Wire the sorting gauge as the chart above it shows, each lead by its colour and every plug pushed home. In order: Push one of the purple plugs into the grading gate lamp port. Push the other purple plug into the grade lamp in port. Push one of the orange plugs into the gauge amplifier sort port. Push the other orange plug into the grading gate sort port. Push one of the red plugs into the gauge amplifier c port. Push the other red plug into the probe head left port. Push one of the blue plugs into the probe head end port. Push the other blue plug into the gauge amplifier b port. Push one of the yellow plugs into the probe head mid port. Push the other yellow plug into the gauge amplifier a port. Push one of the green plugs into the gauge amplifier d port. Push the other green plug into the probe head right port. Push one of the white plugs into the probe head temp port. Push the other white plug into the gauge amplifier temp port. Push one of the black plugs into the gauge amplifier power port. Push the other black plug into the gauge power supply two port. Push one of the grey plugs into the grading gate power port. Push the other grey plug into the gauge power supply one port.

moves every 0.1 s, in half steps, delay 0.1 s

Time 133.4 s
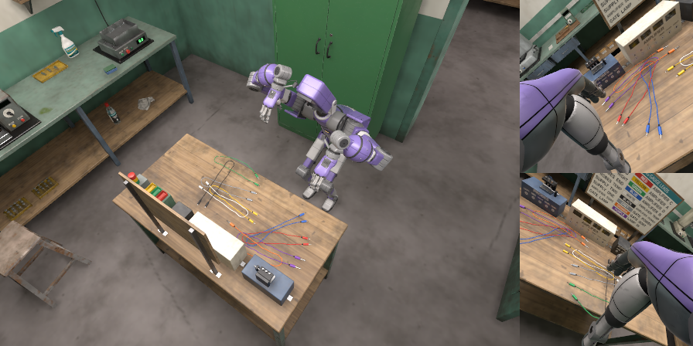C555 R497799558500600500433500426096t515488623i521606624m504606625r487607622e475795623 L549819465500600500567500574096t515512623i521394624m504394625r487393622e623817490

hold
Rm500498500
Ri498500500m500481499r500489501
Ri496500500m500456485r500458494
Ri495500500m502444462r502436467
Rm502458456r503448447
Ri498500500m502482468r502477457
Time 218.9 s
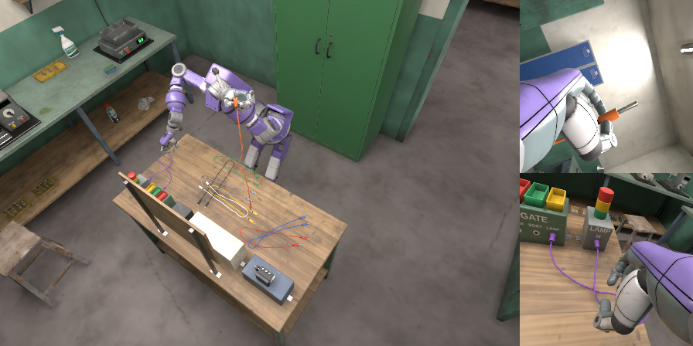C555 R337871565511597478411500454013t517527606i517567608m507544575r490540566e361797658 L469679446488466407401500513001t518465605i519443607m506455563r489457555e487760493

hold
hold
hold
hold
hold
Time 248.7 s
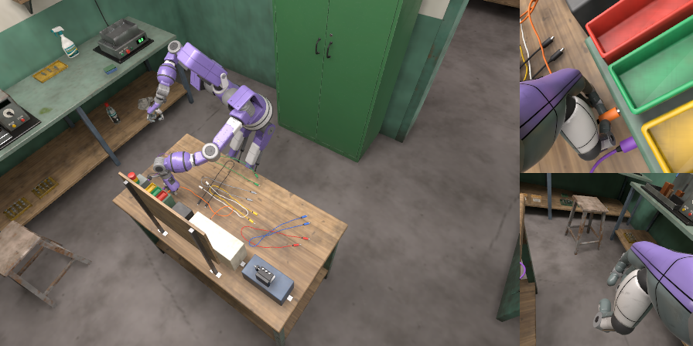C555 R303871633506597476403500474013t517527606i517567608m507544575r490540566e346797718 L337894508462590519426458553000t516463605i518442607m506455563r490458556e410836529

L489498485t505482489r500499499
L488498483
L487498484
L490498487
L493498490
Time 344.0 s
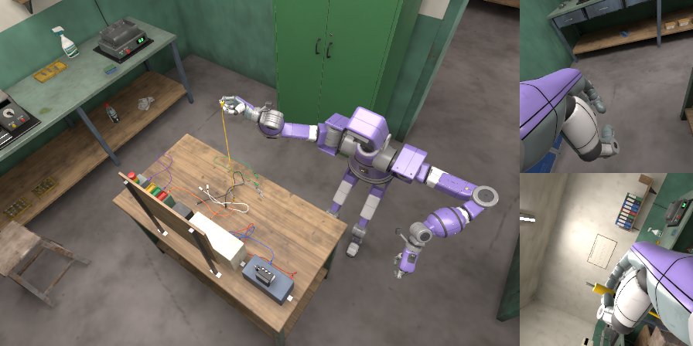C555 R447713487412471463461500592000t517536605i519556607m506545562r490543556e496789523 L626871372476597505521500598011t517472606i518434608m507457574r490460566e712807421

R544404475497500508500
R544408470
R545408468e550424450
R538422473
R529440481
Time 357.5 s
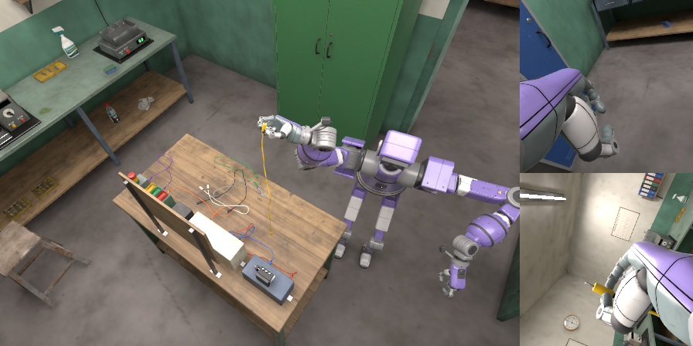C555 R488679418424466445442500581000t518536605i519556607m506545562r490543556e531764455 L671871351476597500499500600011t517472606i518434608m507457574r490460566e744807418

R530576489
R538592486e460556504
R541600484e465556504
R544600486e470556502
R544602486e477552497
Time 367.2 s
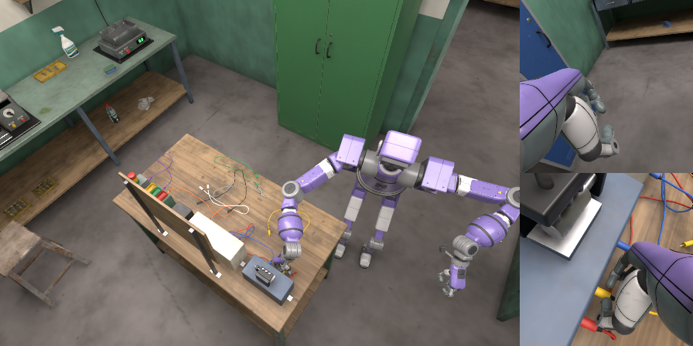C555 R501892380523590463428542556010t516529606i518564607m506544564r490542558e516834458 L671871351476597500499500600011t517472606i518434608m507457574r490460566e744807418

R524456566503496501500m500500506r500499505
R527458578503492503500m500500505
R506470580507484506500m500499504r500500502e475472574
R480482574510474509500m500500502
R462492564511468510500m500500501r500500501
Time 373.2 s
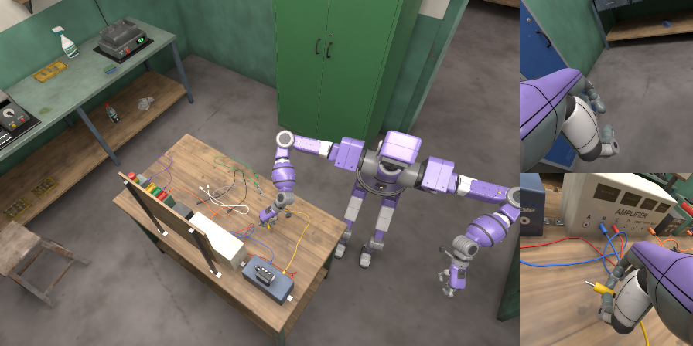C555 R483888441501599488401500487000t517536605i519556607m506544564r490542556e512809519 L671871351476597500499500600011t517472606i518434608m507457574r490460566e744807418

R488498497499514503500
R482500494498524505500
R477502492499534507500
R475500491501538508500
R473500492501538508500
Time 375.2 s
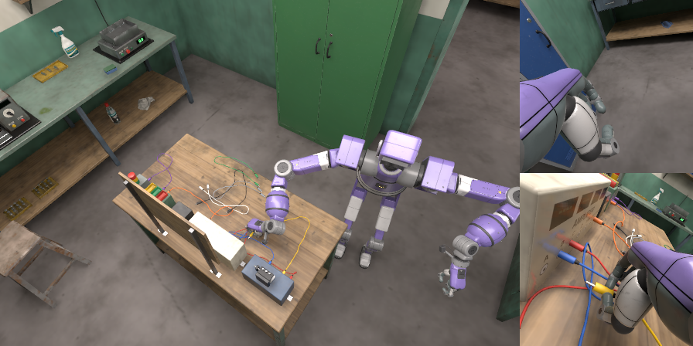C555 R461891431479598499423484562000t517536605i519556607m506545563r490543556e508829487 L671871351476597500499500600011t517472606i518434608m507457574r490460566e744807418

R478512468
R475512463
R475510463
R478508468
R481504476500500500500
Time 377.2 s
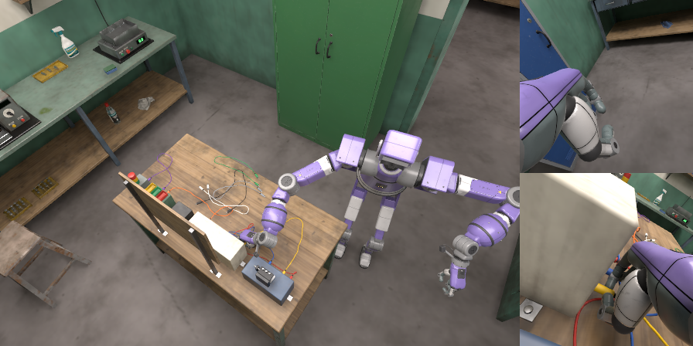C555 R451894418480598500423484562000t517536605i519556607m506545563r490543556e512834468 L672871352476597500499500600011t517472606i518434608m507457574r490460566e744807418

hold
R496500486
hold
hold
R499500494t502509496i502490494
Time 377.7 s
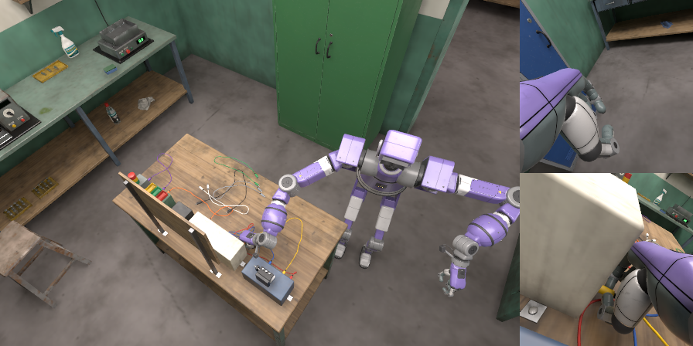C555 R451894417479598499424484562000t517537605i519556607m506545563r490543556e513834467 L672871352476597500499500600011t517472606i518434608m507457574r490460566e744807418

R500502496t500500499i500499500
R499502498500500500500t500499500i500501500
Rt500498500i500501500
R500502500t500498500i500501499
R502498499t500497500i500501499
R506488504t501495501i500505499m500499504r500499504
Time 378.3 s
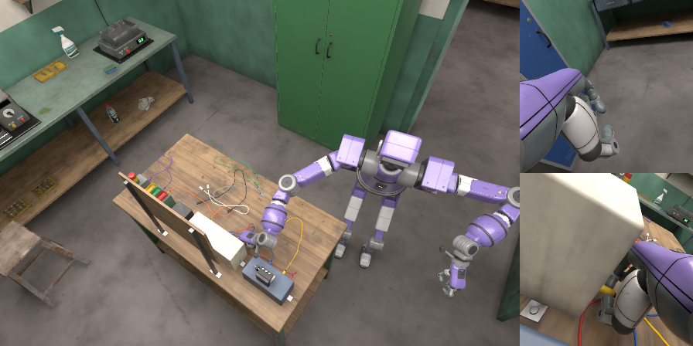C555 R451894417479598499423484562003t516534605i518559608m506545563r490543556e513834467 L672871351476597500499500600011t517472606i518434608m507457574r490460566e744807418

R510474509t501497501i500505500m500498507r500499505
R522462521i499504500m500498508r500499505e483476538
R534454533i499501501m500500506r500499506
R549454549501496497500m500501505r500499505
R562458554501492497500r500499504
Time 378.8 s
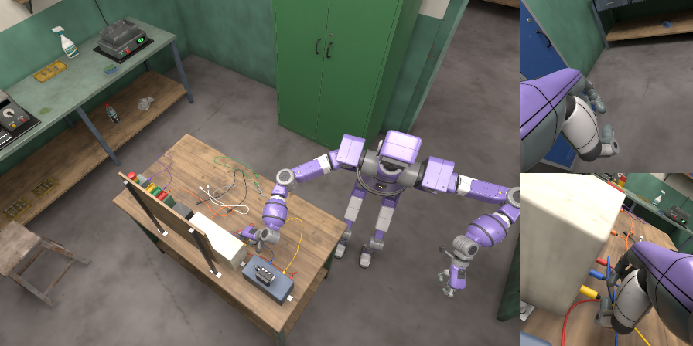C555 R455887421479598499423484562008t517530606i518564607m506543571r490541562e510830475 L671871351476597500499500600011t517472606i518434608m507457574r490460566e744807418

R567468534498482496500i500499500
R566482507498470496500
R559494486499464494500
R553498475499464494500
R549500472499464494500
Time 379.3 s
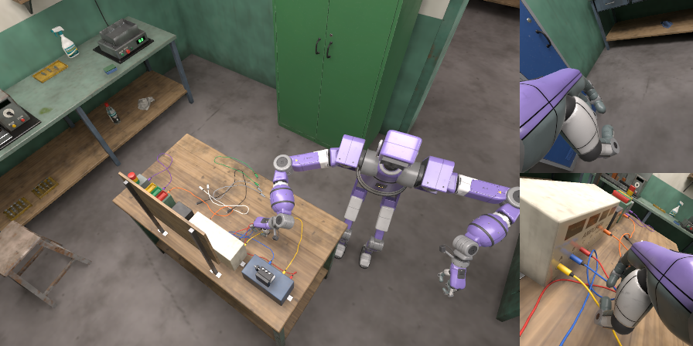C555 R472880426482598494412486545008t517530606i518564608m506544574r490540566e507825492 L671871351476597500499500600011t517472606i518434608m507457574r490460566e744807418

R547500473500464496500
R548500475500464496500
R548502479498464494500
R545504494498464494500
R541506509500464496500
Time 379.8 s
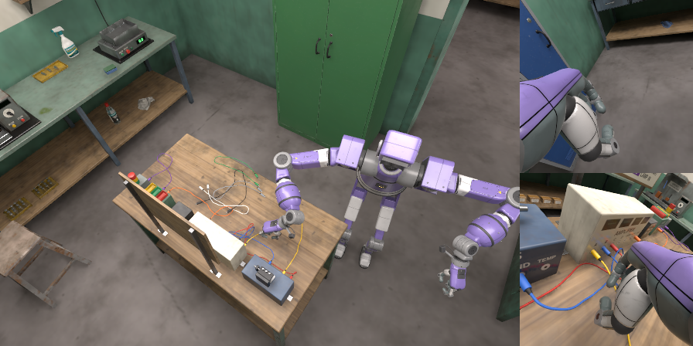C555 R486880419489599489401490514008t517530606i518564608m506544574r490540566e507823496 L671871351476597500499500600011t517472606i518434608m507457574r490460566e744807418

R537508530500464496500
R534512549499464494500
R529514562501464493500
R527516569502464495500
R529516572502462495500
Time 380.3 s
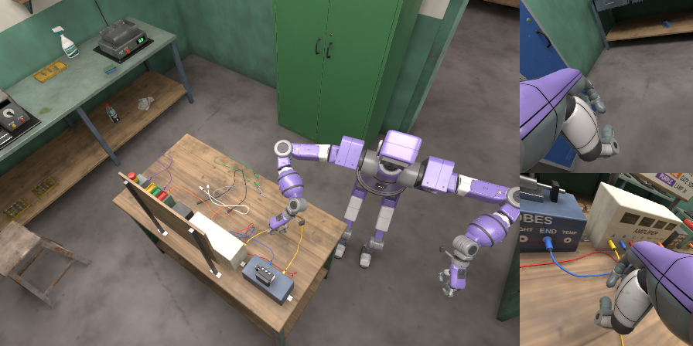C555 R495882426496599486402494484008t517530606i518564608m506544574r490540566e509815511 L671871351476597500499500600011t517472606i518434608m507457574r490460566e744807418

R529516572500462496500e535442576
R527516569500464496500e537448567
R527514567502466495500
R523514560503470497500
R519510544501476497500
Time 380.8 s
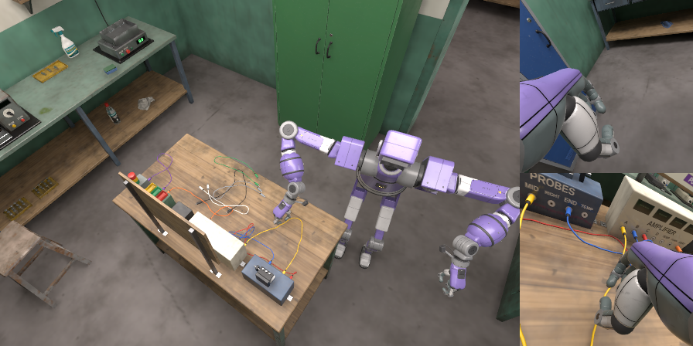C555 R503887447505599489414498449008t517530606i518564608m506544574r490540566e518800530 L671871351476597500499500600011t517472606i518434608m507457574r490460566e744807418

R511506526
R504502509501496497500
hold
hold
hold
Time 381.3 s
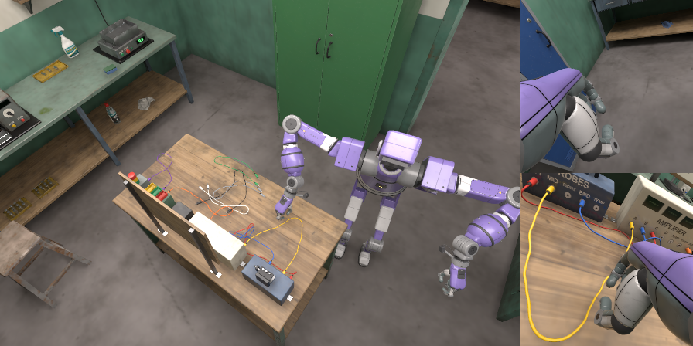C555 R506888453508599490421500439008t517530606i518564608m506544574r490540566e522795533 L671871351476597500499500600011t517472606i518434608m507457574r490460566e744807418

B499497499
B497493497
B495489495
B493485492
B490480490
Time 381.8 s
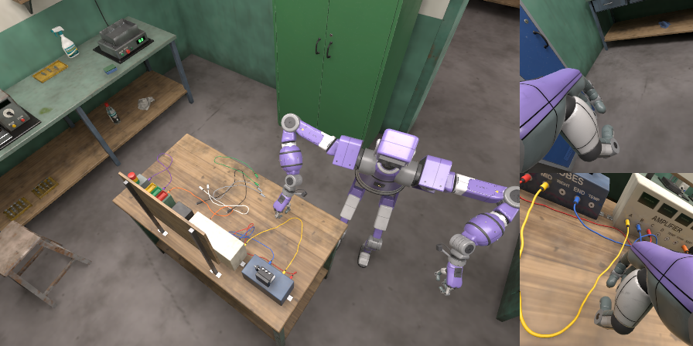C555 R503888457508599490420500440008t517530606i518564608m506544574r490540566e520795536 L668871354476597500500500600011t517472606i518434608m507457574r490460566e741807419

B489477489
B487473488
B486470486
B485468484
B483465483
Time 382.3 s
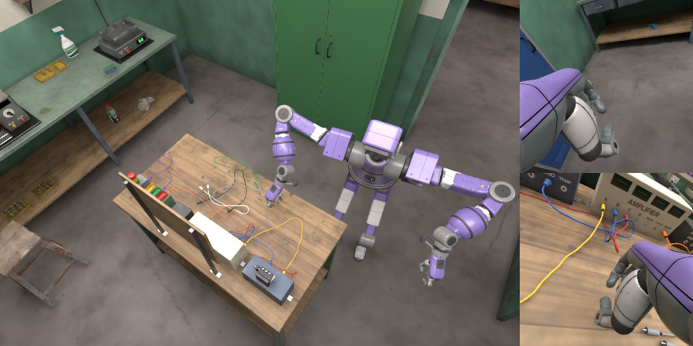C555 R494888473507599490417500444008t517530606i518564608m506544574r490540566e513795552 L654871363476597501504500600011t517472606i518434608m507457574r490460566e730807426

B482463482
B482462482
B482462482
B482462482
B482462481
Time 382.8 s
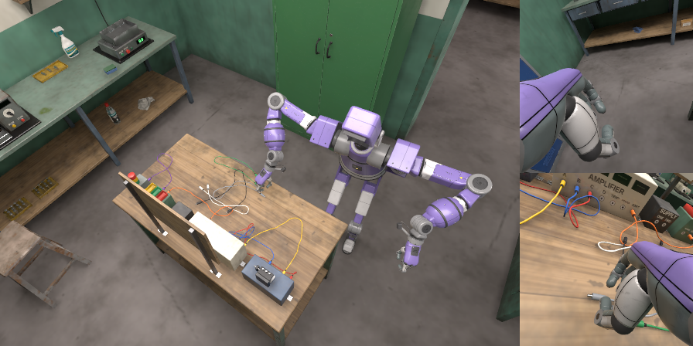C555 R478888501507599489414500450008t517530606i518564608m506544574r490540566e505795577 L630871380476597503511500599011t517472606i518434608m507457574r490460566e712807436

B482463482
B483465483
B484467484
B486471486
B487473487
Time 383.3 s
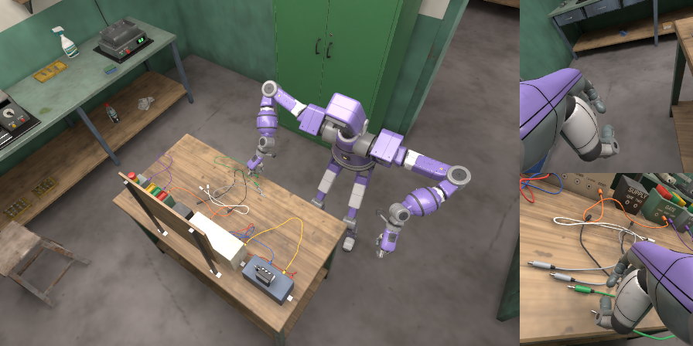C555 R467888528506599489411500455008t517530606i518564608m506544574r490540566e497795601 L610871397476597504517500598011t517472606i518434608m507457574r490460566e695807448

B489477489
B491480490
B493484492
B495488494
B497493497
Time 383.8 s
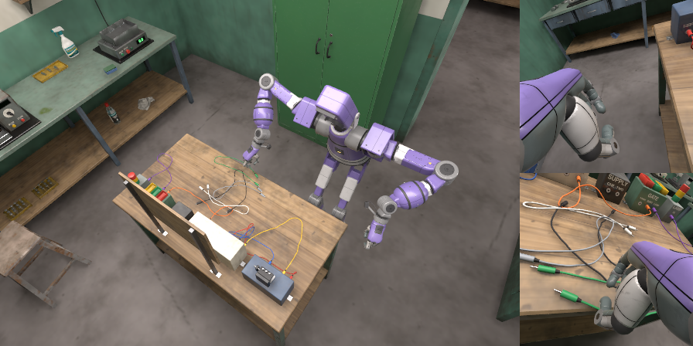C555 R460888543506599489409500459008t517530606i518564608m506544574r490540566e494795617 L599871407476597505521500598011t517472606i518434608m507457574r490460566e685807455

hold
hold
hold
hold
hold
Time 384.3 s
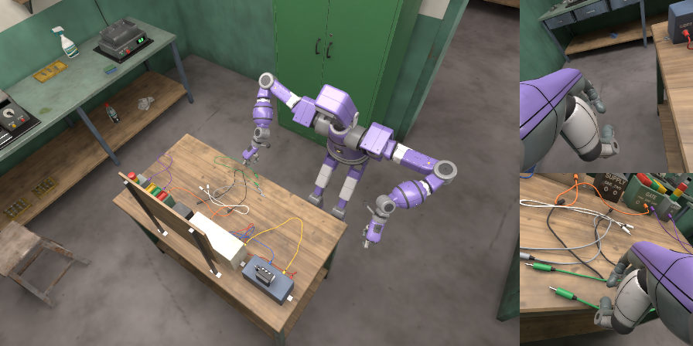C555 R460888544505599489409500459008t517530606i518564608m506544574r490540566e493795619 L598871408476597505521500598011t517472606i518434608m507457574r490460566e684807457

R506512489500498500500t500498501i500502500
R514526472500496500500
R519538459500492500500t500498500
R520546455501492502500
R517548464501494502500
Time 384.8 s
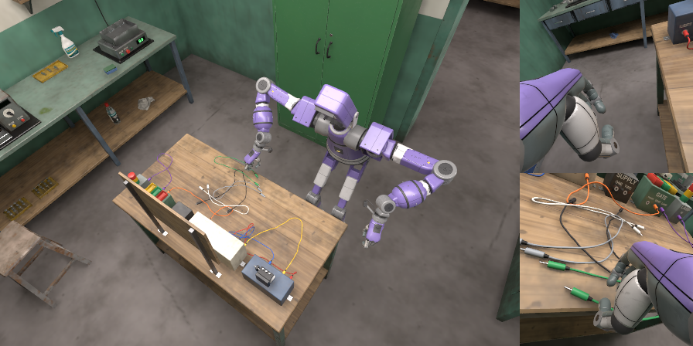C555 R463894538506599489411500455011t517528607i518566608m506544574r490540566e489800616 L598871408476597505521500598011t517472606i518434608m507457574r490460566e684807457

R512544477500496500500
R506534489
R503522497
R502512499
hold
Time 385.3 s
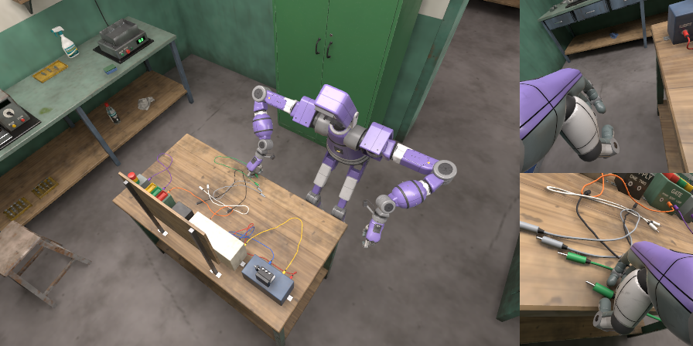C555 R465903534506599489412500453011t517528606i518565608m506544574r490540566e483809610 L598871408476597505521500598011t517472606i518434608m507457574r490460566e684807457

hold
Rt500505500i500495500
hold
hold
Ri500495500
hold
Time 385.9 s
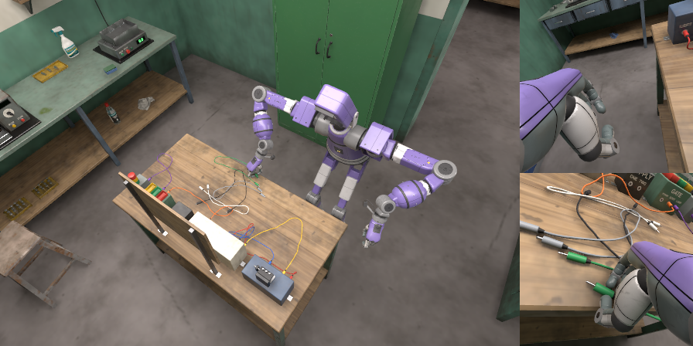C555 R465903534506599489412500453005t517533606i518561607m506544574r490540566e483809610 L598871408476597505521500598011t517472606i518434608m507457574r490460566e684807457

Rt500502500i500495500
Rt500503500i500500501
Rt501502499i501497499
Rt501510495i502490494m500500497r500500498
Rt502516490i503483489r500500497
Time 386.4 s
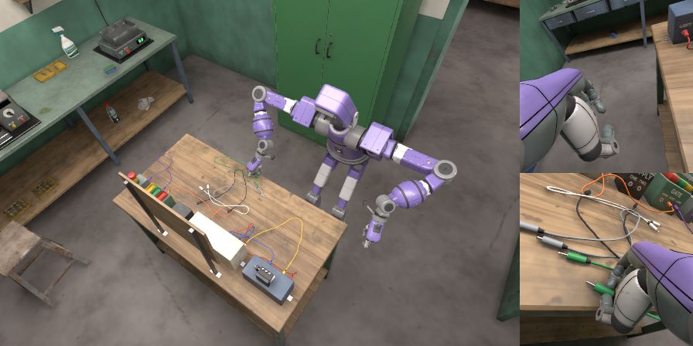C555 R465903534506599489412500453001t518534606i519558608m506544574r490540566e483809610 L598871408476597505521500598011t517472606i518434608m507457574r490460566e684807457

R500496500t502518489i503483488m500500497
R501488502t503519489i504482489m500500497r500500497
R499476503m500500497r500500497
R499462503m500500497
R497450503i504482488m500500497r500500497
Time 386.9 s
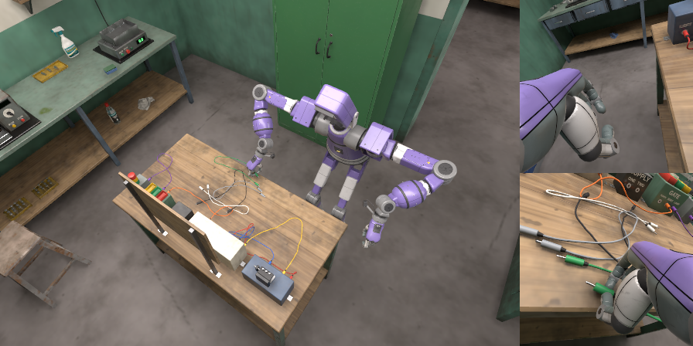C555 R465900534506599489412500453000t518536605i519556607m507544569r490540561e484807611 L598871408476597505521500598011t517472606i518434608m507457574r490460566e684807457

R496440506
R496440506m500500497r500501497
R498450505
R499468503
R498486501m500501498r500501499
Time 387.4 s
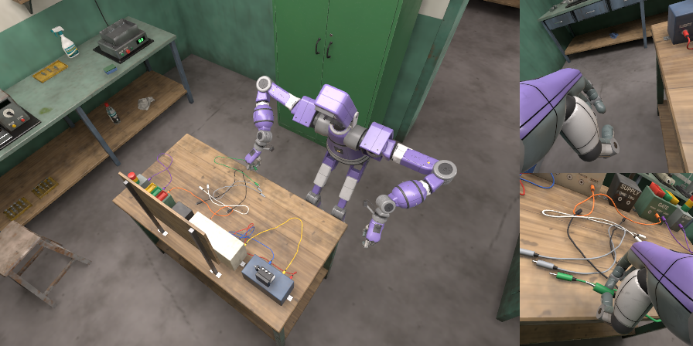C555 R465886536506599489412500453000t518536605i519556607m507544565r490541557e489799616 L598871408476597505521500598011t517472606i518434608m507457574r490460566e684807457

R498496501
hold
Ri504482487r499501499
hold
hold
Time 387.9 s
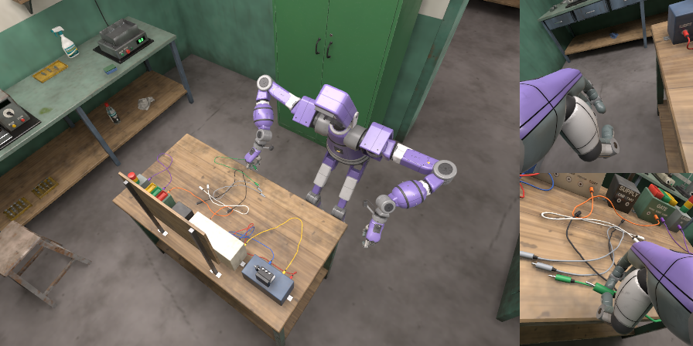C555 R464885536506599489412500453000t518536605i519556607m507545563r490542556e490798617 L598871408476597505521500598011t517472606i518434608m507457574r490460566e684807457

R501502497
hold
hold
hold
R488480492495508498500
R476460484489516496500
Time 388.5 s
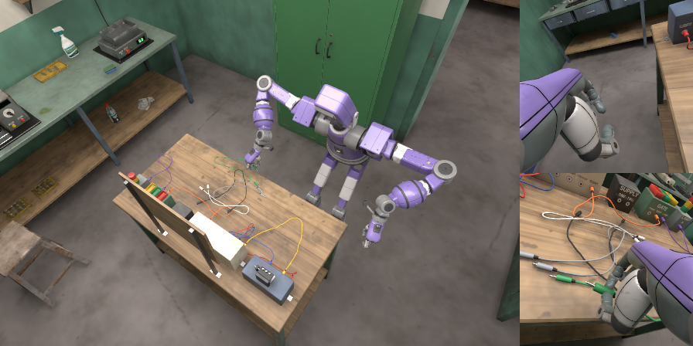C555 R464885535506599489412500453000t518536605i519556607m507545563r489543556e490798617 L598871408476597505521500598011t517472606i518434608m507457574r490460566e684807457

R464442476487524495500
R457432471482528494500e502504506
R453426466480530493500e498512501
R453426466481530495500
R453428468481530495500
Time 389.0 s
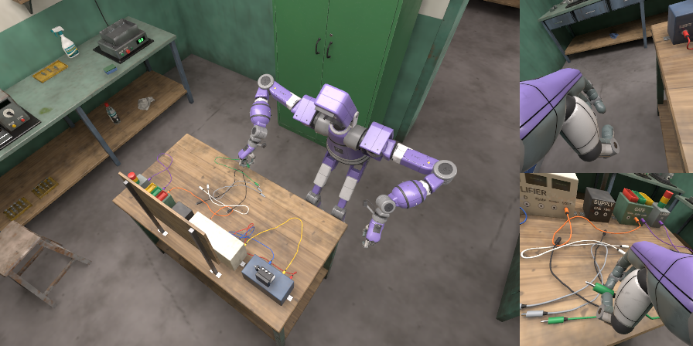C555 R455869528507596474404500474000t518536605i519556607m507545563r489543556e490798617 L598871408476597505521500598011t517472606i518434608m507457574r490460566e684807457

R453426468480532498500
R457424471478530499500
R460420473474526500500t503518490
R466416482470524502500
R474414490468520503500
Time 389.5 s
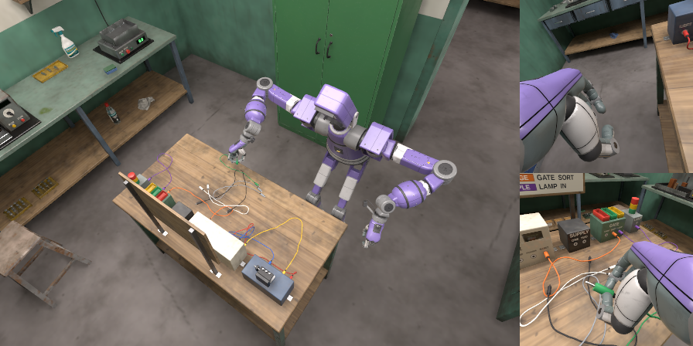C555 R443848519500589454400500501000t518536605i519556607m507545563r489543556e487801615 L598871408476597505521500598011t517472606i518434608m507457574r490460566e684807457

R480410500467514503500
R490414507465508504500
R497416514463504505500e539494535
R502416519463502505500e544496538
R502416521463500505500
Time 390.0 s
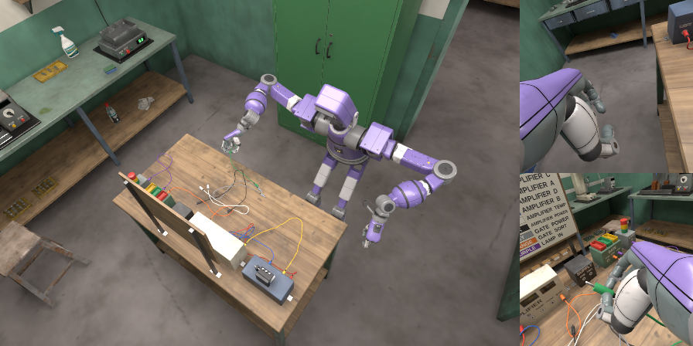C555 R438825518491571430401500513000t518536605i519556607m507545563r489543556e493799620 L598871408476597505521500598011t517472606i518434608m507457574r490460566e684807457

R503418516463500505500
R504414514463504505500
R502410510463508505500
R502404504466512506500
R501402497468518507500
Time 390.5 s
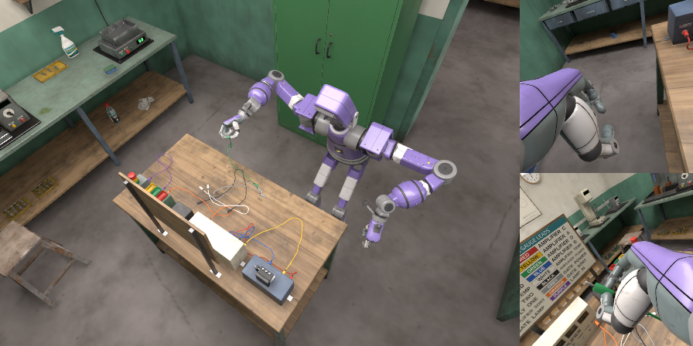C555 R439800522485542411401500516000t518536605i519556607m507545563r489543556e502799627 L598871408476597505521500598011t517472606i518434608m507457574r490460566e684807457

R500406489473524507500
R499406483475528507500
R498406479477530508500
R497406477480530509500
R496408480481532511500
